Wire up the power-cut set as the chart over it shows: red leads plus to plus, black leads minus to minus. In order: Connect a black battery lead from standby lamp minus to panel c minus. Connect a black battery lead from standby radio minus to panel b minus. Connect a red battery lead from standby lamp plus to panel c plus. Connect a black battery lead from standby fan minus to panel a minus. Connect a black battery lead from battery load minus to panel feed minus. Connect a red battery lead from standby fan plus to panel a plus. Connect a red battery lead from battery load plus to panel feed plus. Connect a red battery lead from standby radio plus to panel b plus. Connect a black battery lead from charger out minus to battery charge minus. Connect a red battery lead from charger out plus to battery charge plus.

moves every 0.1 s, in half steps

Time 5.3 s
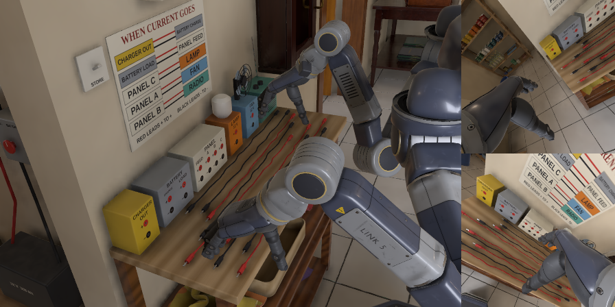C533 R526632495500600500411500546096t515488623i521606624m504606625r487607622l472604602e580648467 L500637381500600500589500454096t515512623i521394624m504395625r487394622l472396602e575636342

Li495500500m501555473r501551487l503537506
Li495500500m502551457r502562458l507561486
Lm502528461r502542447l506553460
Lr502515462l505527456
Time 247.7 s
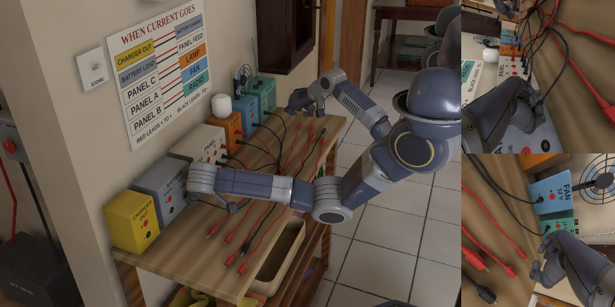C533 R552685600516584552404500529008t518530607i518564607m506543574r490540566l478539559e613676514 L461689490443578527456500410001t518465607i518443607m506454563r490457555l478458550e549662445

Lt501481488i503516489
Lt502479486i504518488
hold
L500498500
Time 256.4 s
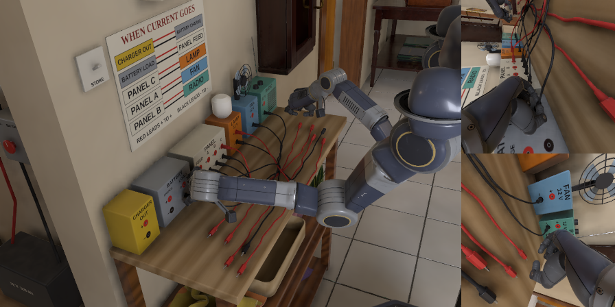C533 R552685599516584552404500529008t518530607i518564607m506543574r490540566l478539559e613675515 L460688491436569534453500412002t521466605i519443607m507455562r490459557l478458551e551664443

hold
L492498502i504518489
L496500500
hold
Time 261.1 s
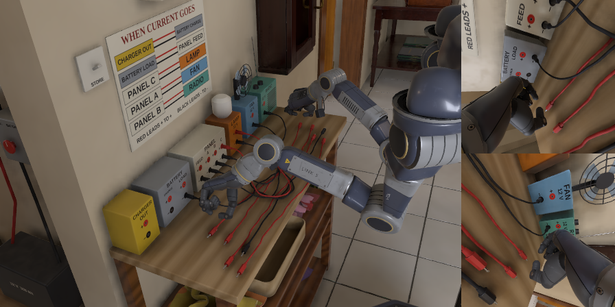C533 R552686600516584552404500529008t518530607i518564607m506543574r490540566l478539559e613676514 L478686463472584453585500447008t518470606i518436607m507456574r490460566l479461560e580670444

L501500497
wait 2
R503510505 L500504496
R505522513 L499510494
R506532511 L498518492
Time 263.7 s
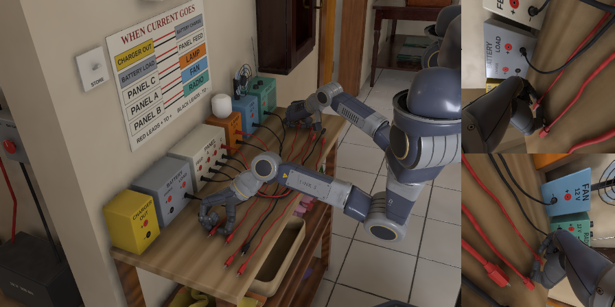C533 R550696598516584552404500529009t517530606i518564608m506543574r490540566l478539559e616677511 L476696461473584453586500449008t518470606i518437608m507456574r490460566l479461560e580672439

Rt500505500i500495500 Lt500495500i500505500
Ri501495500
Ri500495500 Li501505500
Rt500502500i500495500 Lt500498500i501505500
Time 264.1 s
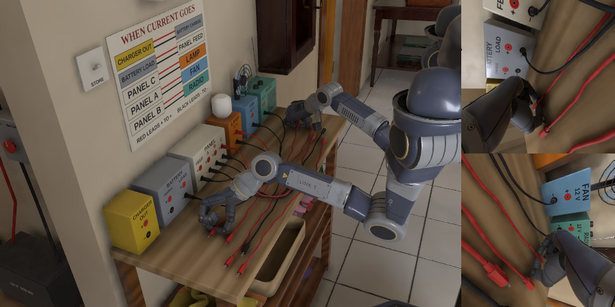C533 R550696598516584552404500529002t517534606i518560608m506543574r490540566l478539559e616677511 L476696461473584454586500449002t518466606i518441608m507456574r490460566l479461560e580672439

Rt500497500i500499500 Lt500501499i500502499
Rt501504497i501494497m500500499r500500499l500500499 Lt501493496i502508495m500500498r500499498l500500498
Rt502513493i503486492m500500497r500500497l500500497 Lt502485491i503514491m500500497r500500497
Rt503520489i504481488l501500497 L502502499t502484491i503515491m500500497r500500497l501500497
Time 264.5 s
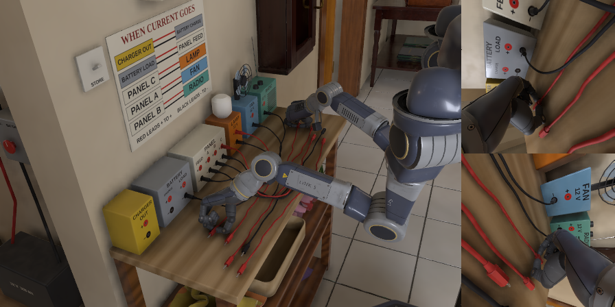C533 R550696598516584552404500529001t518534606i518558607m506543573r490540565l478539558e616677511 L476696461473584453586500449001t518465606i519442607m507456572r490460564l479461558e580672439

Rm500500497r500500497 Lt502482489i503517489m500500497r500500497
Rt502520488i504481487m500500497r500500497l501501498 Lm500500497r500500497l501499497
Rm500500497l501501498 Lt502481488i504519488m500500497r500500497
Rm500500497r500500497l500500498 Lm500500497r500500497l500500498
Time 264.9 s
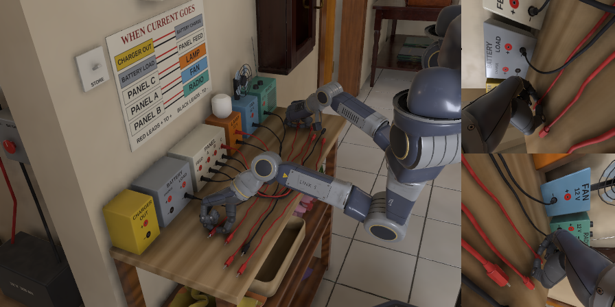C533 R550696598516584552404500529001t518535606i519558608m506543569r490540561l479540555e616677511 L476696461473584453586500449001t518465606i519442607m507456568r490460560l479460555e580672439

R502498499i504480487m500500497r500500497l500500498 L501498497m500500497r500499497l500500498
R502490499 L501492497
R502478499t503520487m500500497r500501497l500501498 L501480497t502481488i504518488m500500497r499499498l500499498
R502466499t503518489i504482488m500500497l500501498 L502466499t501486491i503514491m500500497r499499498l500499498e500492518
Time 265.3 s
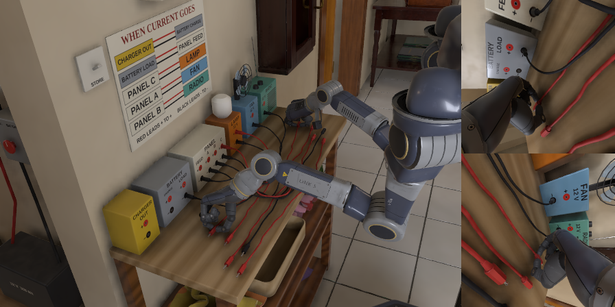C533 R550694598516584552404500529001t517535607i518557609m506543566r490540558l479540553e615676512 L476694461473584453586499449001t518465606i518442608m507456565r490459558l479460553e580672440

R501460497t502514492i503486491r500501497 L502460499t501490494i502510494e499490523
R501458497t501510495i502489494m500501498l500501498 L502458499t501491495i502509495m500499498r500499499l500499499e496490522
R499470498r499501499 L501470497r500498499e496492514
R500486500m500502499r499502499 Le498496505
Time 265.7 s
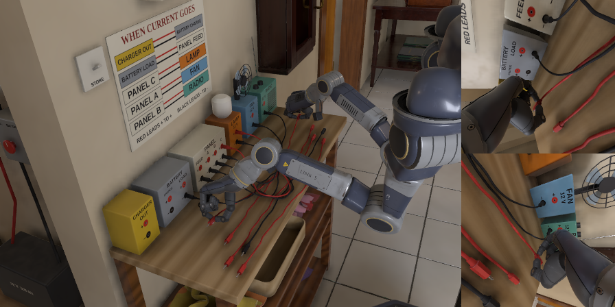C533 R550687598516584552404500529001t518534607i518557609m506544563r490542556l478542550e613676514 L477687461473584453586500449001t518465606i519442608m507455562r490458556l478459551e579670444

hold
hold
R517494493504508498500 L512494489497498504500
R532490488507516496500 L527490479492496506500
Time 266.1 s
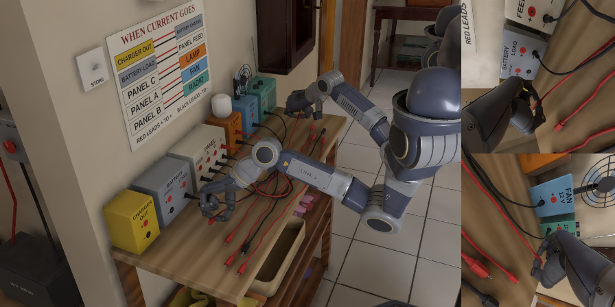C533 R551686598518583553405500531002t518534607i518557609m506546562r490543555l478542550e613676513 L477686460472583452586500449001t518465606i519442608m507455562r490457556l478458551e580670443

R546486480513524495500 L542486469488492507500
R557484475515526494500t501512493i503489493l500500501 L554486460486490507500i501510494m500500501
R571486467515518494500 L571488454488494507500t501488493i502512493
R584488458512506493500t501514492i501487491 L587490450487498505500t501486492i503514492
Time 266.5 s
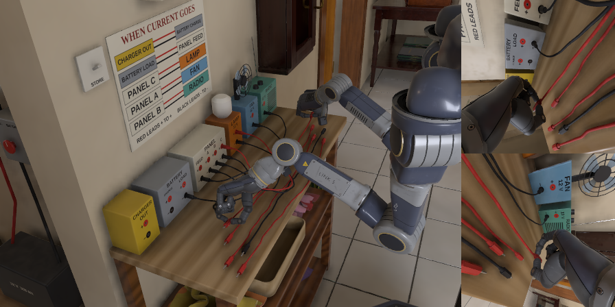C533 R564683593529577557411500546000t518535606i525556609m506546562r490543555l478542551e622678506 L489683452470577444589500454001t519465606i519443608m507455563r490457556l478458551e585675429

R590490453512502493500t502515492i497486490 L592490447487500505500t501484490i502515490
R590492453512500493500t503516491i497484489 L592490447489500506500t502483490i501517489
R590492453511500492500t504518489i501481487 L593492449489498506500t502481488i504519487
R585488455511500492500t504521486i504480485 L589490451487498505500
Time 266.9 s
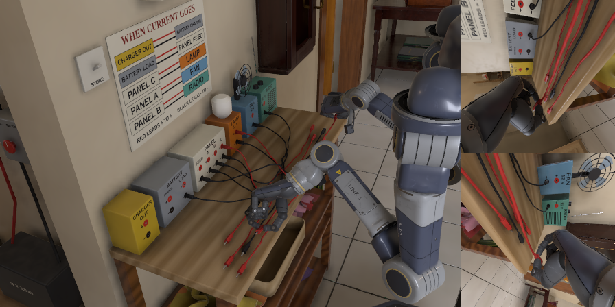C533 R583681582533570564411500546002t517535607i519557609m506546562r490543555l478542551e642676493 L509681441466570438588501453001t518465606i519443608m507455563r490457556l478458551e579677398

R559470467514494493500e572476460 L567472469485504506500
R531452482516488492500e544484484 L538452491483510507500
R489444497516482492500i505480486 L507444521483518507500
R456448507512474494500t502520487i504482487 L481448546485524506500
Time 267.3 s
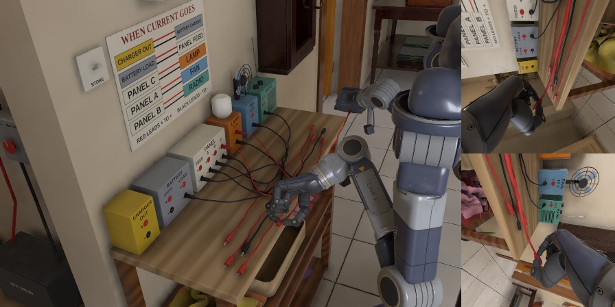C533 R590671578530560574408500538002t519534607i518557609m506546562r490543555l478542551e651673488 L517671439456561434584501445001t518465606i518443608m507455563r490457556l478458551e576676393

R446464508507468496500t502518489i504483489 L473464557491530505500t502483489i504517488
R451480505504466498500t501515491i503486491 L476480558496534502500t502481488i504519487
R451488501500464500500t501517490i503484490 L481490559500536500500
R450492499501464502500t502519488i504483489 L482496561502538499500
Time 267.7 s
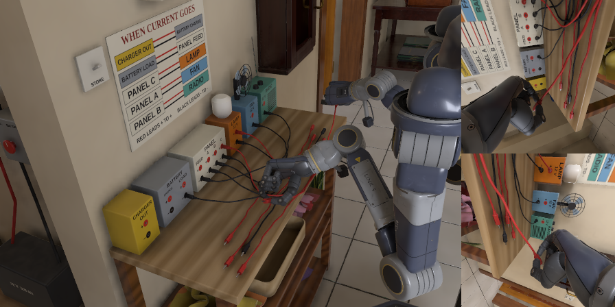C533 R577666580512558581401501514002t519534607i519557609m506546562r490543555l478542551e644676493 L511666453441557444569499427001t518465606i519443608m507455563r490457556l478458551e581678403

R449494502501464502500t502521486i504481487 L482498564503538501500i504519486
R449496502500464500500i503482487 L480498565501538502500
R449496502500462500500t502517489i504485490 L480496565500538500500
R449496502500462500500t502519488i504483489 L481496562502538499500
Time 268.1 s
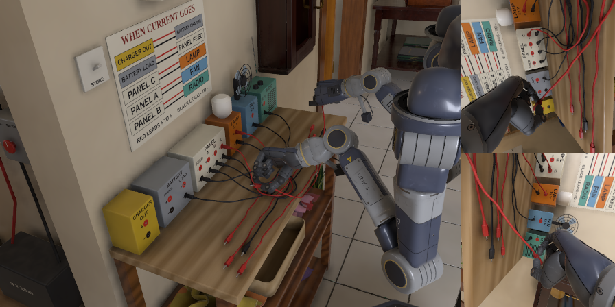C533 R565665580489557581401500486002t519534607i519557609m506546562r490543555l478542551e635678497 L506665467427557462546499411001t518465606i519443608m507455563r490457556l478458551e583678409

R449496502500464500500t502521486i504481487 L481498562502538499500
R449496502500464500500t502519488i504483489 L481498562500538500500
R450494504500464500500t502521486i504481487 L479496563501536502500
R448494505498464501500t502519488i504483489 L479496563503536501500
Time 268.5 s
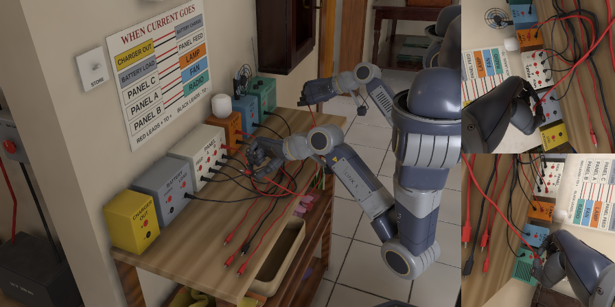C533 R552664581468557575408501460002t519534607i518557609m506546562r490543555l478542551e623678504 L501664482420557483520499402001t518465606i519443608m507455563r490457556l478458551e585677418

R447496503498464501500i504484489 L479498563502538499500
R447498503500464500500i504483488 L479498563502538499500
R450500504500464500500i504484489 L480500560502538499500
R453506504500464500500t501514491i503488492m500500499l500500499 L477506555500538500500
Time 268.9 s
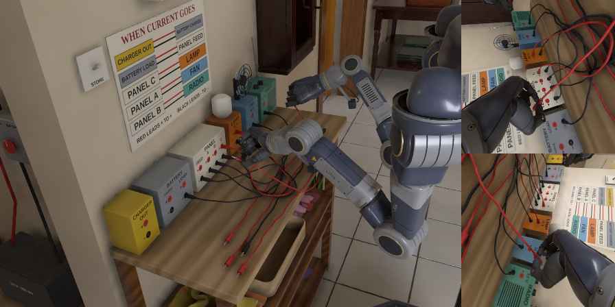C533 R540664582448558563423500437002t519534607i518557609m506546562r490543555l478542551e611675513 L496664497419558506493500400001t518465606i519443608m507455563r490457556l478458551e584675431

R454512506495464496500t500511493i502490494 L474514550500536496500
R453518509493466490500 L475522547496532488500e467476562
R454528511491468487500t500512493m500500501l501500500 L475530543494532485500e461470563
R455536510490470485500t501511494 L473534539496532484500e453470556
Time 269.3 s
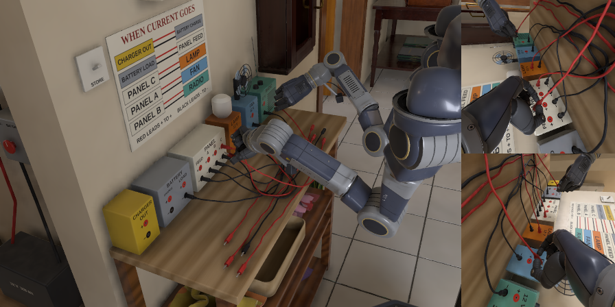C533 R529669583438564545442501419002t518534607i518557609m506546562r490543555l478542550e601670524 L490669509427564524468498405001t518465606i519443608m507455563r490457556l478458551e576670443

R458536511490470485500l501500501 L470538534495530482500
R458536511491472487500t501513492i502488493 L471538531493528483500t502482489i504517488
R464530510493484488500t502516491i503487492 L472530524495518487500t502481487i504519486
R473524509493496488500t501513493i500489493 L477524517494506489500
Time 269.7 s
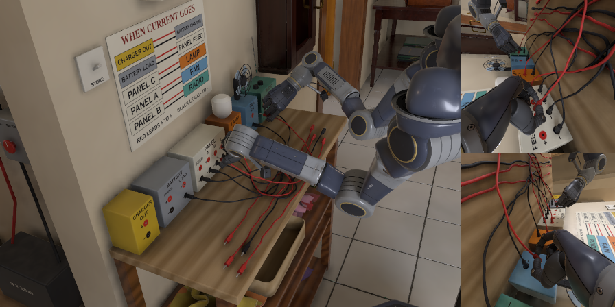C533 R520678586438573529458500409001t518535606i523556609m506546562r490543555l478542551e594662534 L484678517441573534450500413001t519465607i518443608m507455563r490457556l478458551e565663452

R481516508495500491500t502514492i498487491 L482516509495500491500t501482489i504517488m500500499
R488510504499500494500t502511494i502490494 L488510504497500495500t500486492i502513491m500499499l500499499
R496504500 L496504500t500490495i502510494
R499500498 L499500498t500492495i501509494
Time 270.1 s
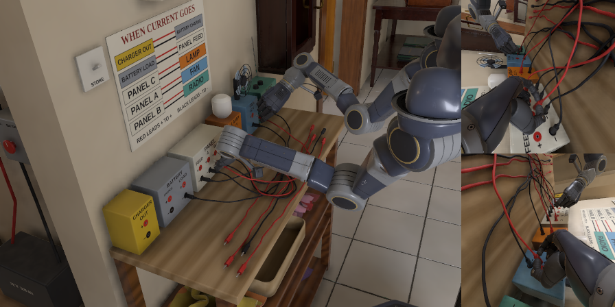C533 R517681587442577527458500409002t518534607i518557609m506546562r490543555l478542551e592659536 L481681518445577532450500414001t518465606i521443608m507454562r490457555l478458550e561661454

hold
hold
hold
R497496504496498493500 L494496501497486495500
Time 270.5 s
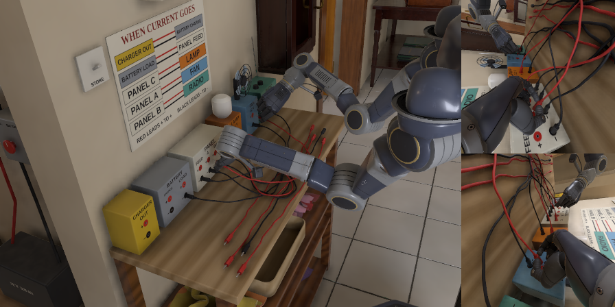C533 R517681587442577527458500409002t518534607i518557609m506546562r490543555l478542551e591659536 L481681518444577532450500414002t518466606i519443608m507454562r490457555l478457550e561661454

R493496508493496488500 L486496503495474491500
R492498506495498491500 L488498507498480492500
R491500500 L491502505
R492500497 L493500504500498500500
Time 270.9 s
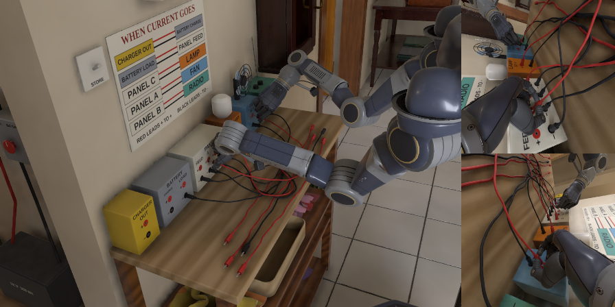C533 R515681589446581524460500409002t518534607i518557609m506546562r490543555l478542551e589655540 L478681520445580523461500408002t518466606i519443608m507454562r490457555l478457550e561659456

R492500497 L495500503
R495500498
R496498497 L496498500501500502500t500489494i501510494m500501501l500501501
R499494498501498502500 L495494498502500504500t500487493i501512493
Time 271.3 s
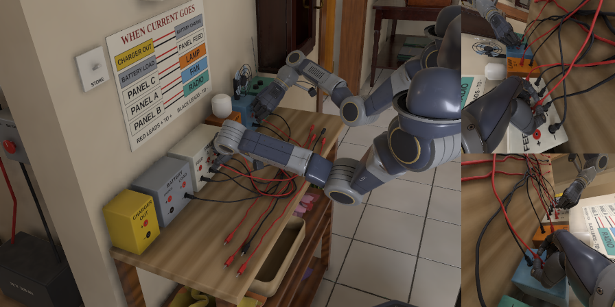C533 R514681588446581524460500409002t518534607i518557609m506546562r490543555l478542551e588655540 L478681520445580523461500408002t519466606i519443607m507455562r490457555l478458550e560659457

R500490500502498504500 L496488497503500505500t501484492i503513492
R498488501502500504500t501512493i502489493 L498488496503500505500t500483490i502515490l501500500
R498488501502502504500t501514492i503487492 L499490498503500505500t501488494i498511493m500499499
R498490501502500504500t501516491i503486491 L499494498502500504500t501492496i501508495
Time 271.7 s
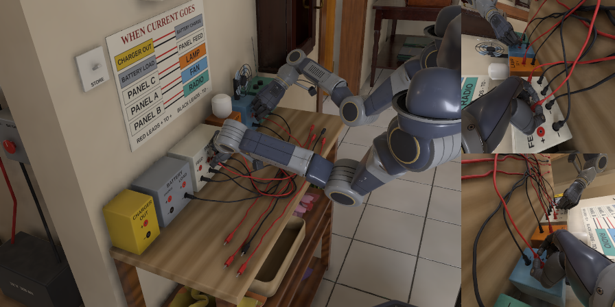C533 R513679589444579524460500408002t519534607i518557609m506546562r490543555l478542551e588655540 L477679520442577524462500408001t518465606i519443608m507455563r490457556l478458551e561659456

Rt501518489i504484489 L499496498
R498494501t501520488i504482488 L499498498
Rt501522486i504481486
hold
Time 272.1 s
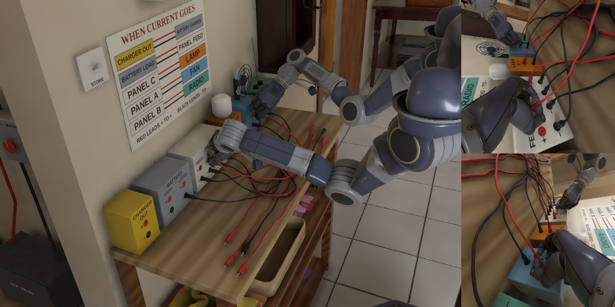C533 R513679589444579524461500408002t520535607i519557609m506546562r490543555l478542551e588654541 L476679520441577525461500408001t518465606i519443608m507454562r490457556l478458551e561659456

R499496498
hold
hold
L503498496
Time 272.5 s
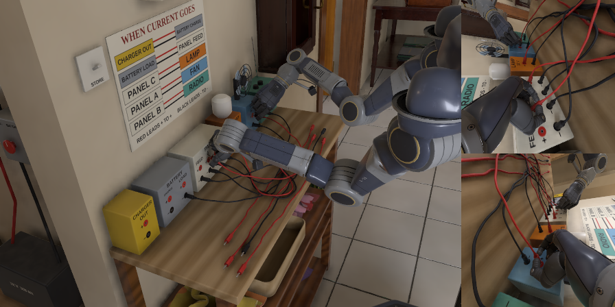C533 R513679589444579524460500408002t520535607i519557609m506546562r490543555l478542551e588654541 L476679520441577525461500408001t519465606i519444608m507454562r490457556l478458551e561659456

L506498495
L511500492e510502502
L513500491
L510506493500506500500
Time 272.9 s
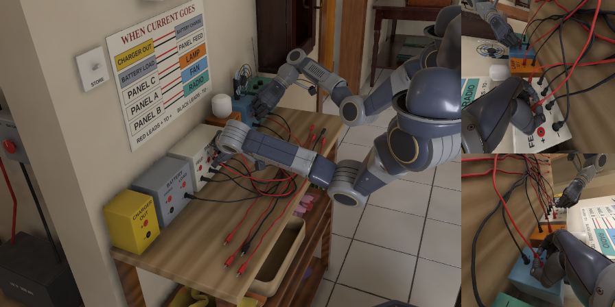C533 R513679589444579524460500408002t520535607i519557609m506546562r490543555l478542551e588655541 L478679520441577525461500408001t519465606i519443608m507454562r490457556l478458551e563660456

L506514495500510500500
L503520496500512500500
L502522499500514500500
L499516498500512500500
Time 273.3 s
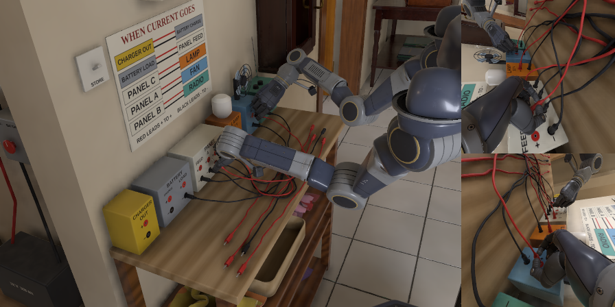C533 R513679589444579524460500408002t520535607i519557609m506546562r490543555l478542551e588655541 L479683519443577530453500412001t519465606i519443608m507454562r490457556l478458551e561660455

L499510498500508500500
hold
hold
hold
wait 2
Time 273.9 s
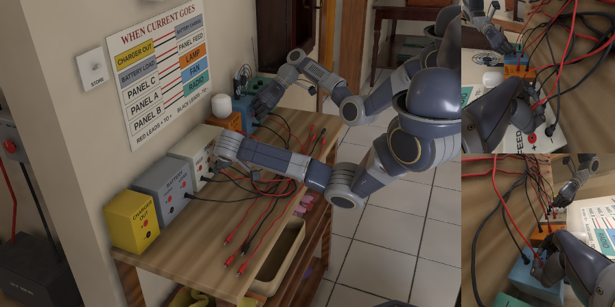C533 R513679589444579524460500408002t520535607i519557609m506546562r490543555l478542551e588655541 L479685520445577532450500413001t519465606i519443608m507454562r490457556l478458551e560660454

L508488494
L517474489500498500500
L526460484499496498500
L527452479499494498500
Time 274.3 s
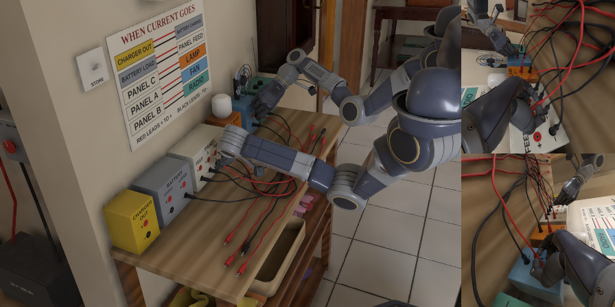C533 R513679589444579524460500408002t520535607i519557609m506546562r490543555l478542551e588655541 L482680518444577530452500413001t519465606i519443608m507454562r490457556l478458551e562661454

L519458467
L505470454499498498500t501490495i502510494m500501501
L491484444t501488493i502512492e494500497
L481494442t501486492i502514491
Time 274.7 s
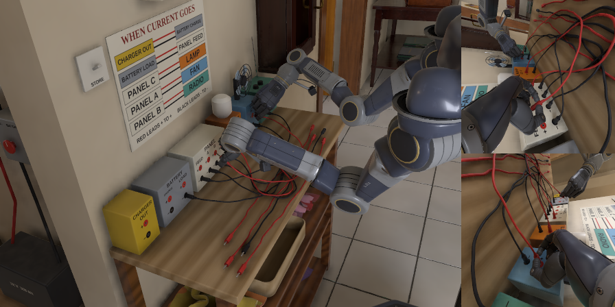C533 R513679589444579524460500408002t520535607i519557609m506546562r490543555l478542551e588654541 L484673509444578529454499411000t519465606i520444608m507455563r490457556l478458551e563662453

L477498440t501490495i501510494m500500499
L478502441t501492496i499508494
L485518454
L492534468
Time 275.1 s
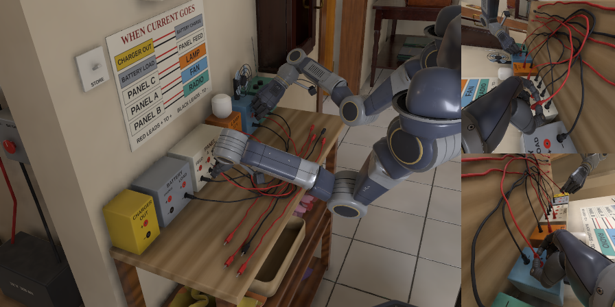C533 R513679589444579524460500408002t520535607i519557609m506546562r490543555l478542551e588654541 L479674497444578529453500411000t518465606i520443608m507455562r490457556l478458551e560664450

L499544480
L503548489
L504548495e517510489
L505548497
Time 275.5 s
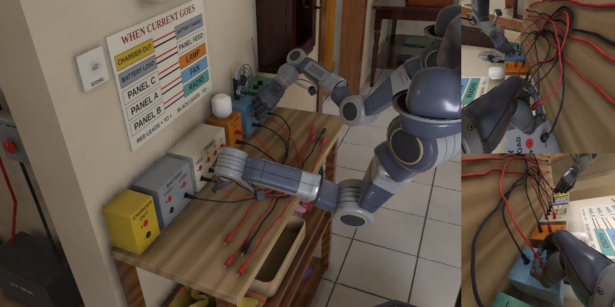C533 R513679589444579524460500408002t520535607i519557609m506546562r490543555l478542551e588654541 L479685495445578529454500411001t519465606i519443607m507455562r490457556l478458551e563667446

L507550496
L504548495
L503534496
L503520496t500491496i501509496m500500501
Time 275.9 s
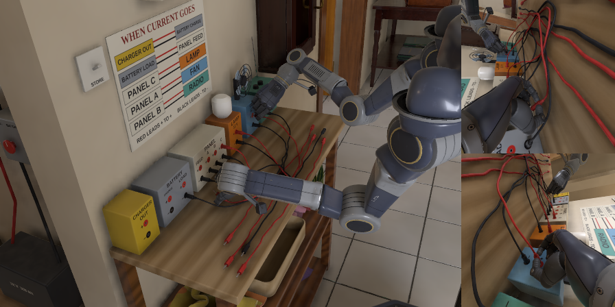C533 R513679589444579524460500408002t520535607i519557609m506546562r490543555l478542551e588654541 L480694495444578529454500411001t519465606i519443607m507455562r490457556l478458551e565669443

L504514498t500490495i501510495
L504510498t501488493i502512493
L501508497t502485492i503514491
Lt503483491i504516490
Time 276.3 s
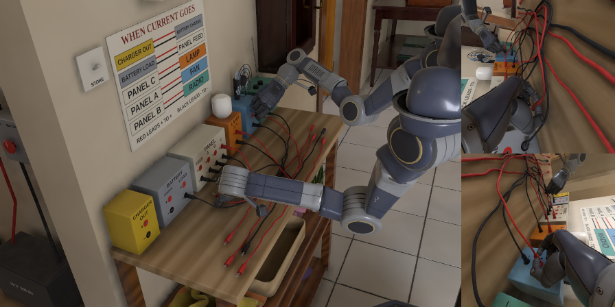C533 R513679589444579524460500408002t520535607i519557609m506546562r490543555l478542551e588654541 L480696495444578529453500411001t517465606i518443608m507455563r490457556l478458551e566669442

Lt503482489i504518488
Lt504480488i505520487
Li504519487
Lt503485492i503514491m500501503r500501502l500501501
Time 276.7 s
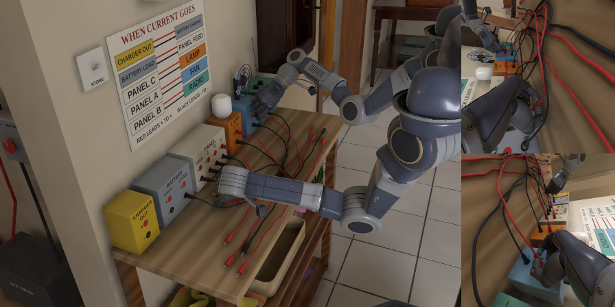C533 R513679589444579524460500408002t520535607i519557609m506546562r490543555l478542551e588654541 L480696495444578529453500411001t517465606i518443608m507455563r490457556l478458551e566669442

Lt502495498i501504497m500501506r500502506l501502505
Lt501503501i499496499m499501510r500501506l500501506
Lt501504501i499494500m499500509r500502508l501502507
Lt501504501
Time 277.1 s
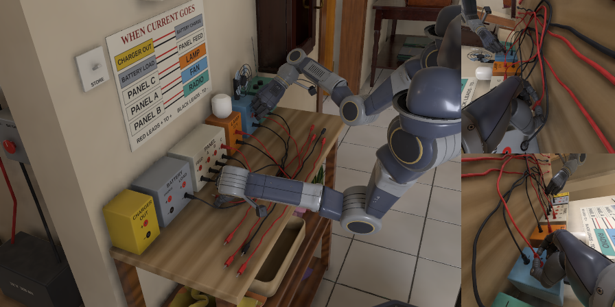C533 R513679589444579524460500408002t520535607i519557609m506546562r490543555l478542551e588654541 L480696495444578529453500411003t517466606i518440607m506457572r490459562l478460557e566669442

L503502496t501503501i499496501
Lt501503501i499497501l500500501
L503504496i499497501
hold
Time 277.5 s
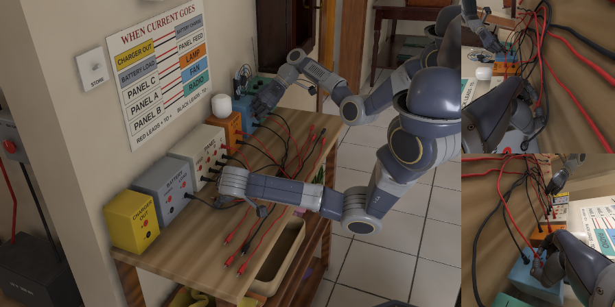C533 R513679589444579524460500408002t520535607i519557609m506546562r490543555l478542551e588654541 L480696495444578529453500411007t517469606i518437607m506456574r490460566l479461560e566669442

Lt501501500
L503506496t501496499i500503499m500500499r500500499l500500499
Lt501492497i501507497m500500497r500500497l501500497
Lt502489496i502510496
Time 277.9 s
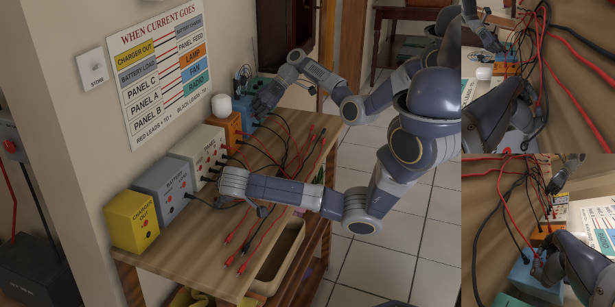C533 R513679589444579524460500408002t520535607i519557609m506546562r490543555l478542551e588654541 L480696495444578529453500412003t517466605i518439606m506456573r490460565l479461559e566669442

L501504497m500500497r500500497l501499497
Lm500500497r500500497l501499497
Lt502487493i502513494m500500497
Lt503483490i503516491m500500497r500500497l500500498
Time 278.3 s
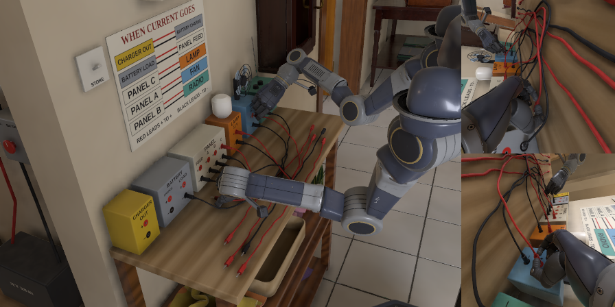C533 R513679589444579524460500408002t520535607i519557609m506546562r490543555l478542551e588654541 L481696495444578529453500411001t517464605i518440606m506456569r490460561l479460555e566669442

Lt503482490i504517491m500500497l500500498
Lt503481489m500500497r500499497l500500498
Li504518490m500500497l500499498
Lt503481488m500500497
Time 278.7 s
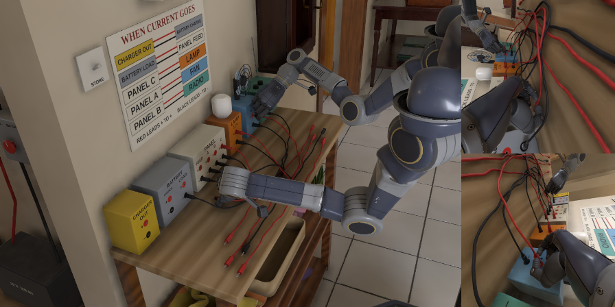C533 R513679589443579524460500408002t520535607i519557609m506546562r490543555l478542551e588654541 L481696495444578529453500412001t517464606i518441607m506456565r490459558l479460552e566669442

L496490497m500499498r499499499
L496472497
L496450500t503481488i504517490m500499499r500499499l500499499
L496438502t502485492i502513493m500499498r500499498e486484525
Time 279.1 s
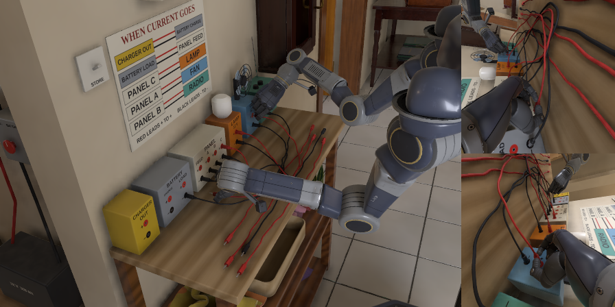C533 R513679589444579524460500408002t520535607i519557609m506546562r490543555l478542551e588654541 L480691495444578529453499412001t517464607i518441607m506455563r490458557l478459552e565668443

L496432502t502490495i502509496l500499499e482480530
L496434502r500499499e480480526
L498440510e483480523
L505448522t501490494m500500501e488480524
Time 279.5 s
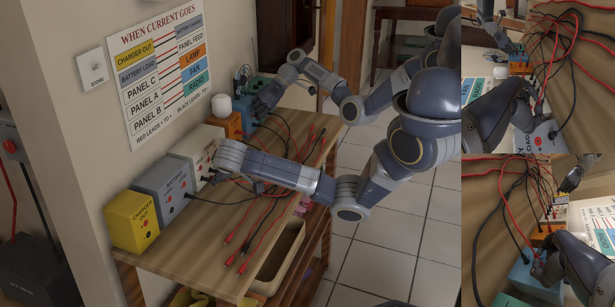C533 R513679589444579524460500408002t520535607i519557609m506546562r490543555l478542551e588654541 L479677496444578529454500411001t518465607i519442608m506454561r490457555l478458551e561664449

L514468540
Rt500521486i504480486 L521488552
L523498558
L522500559
